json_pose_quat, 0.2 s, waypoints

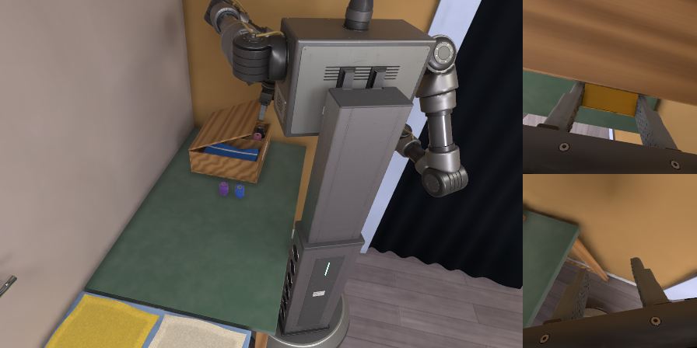R 341 -249 188, 68 13 -72, 20 -98 2, 50. L 433 147 267, 5 14 -99, 94 -35 0, 60. Base. Camera -757 387 969, 74 -16 -65, -16 -99 6
{"right": {"position": [0.341, -0.249, 0.188], "rotation": [0.031, -0.921, -0.097, -0.375], "gripper": 0.050}, "left": {"position": [0.433, 0.147, 0.267], "rotation": [0.042, -0.820, -0.567, -0.060], "gripper": 0.060}, "base": [0.000, 0.000, 0.000]}

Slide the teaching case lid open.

{"right": {"position": [0.340, -0.248, 0.188]}, "left": {"position": [0.438, 0.160, 0.293], "rotation": [0.047, -0.820, -0.567, -0.068], "gripper": 0.055}}
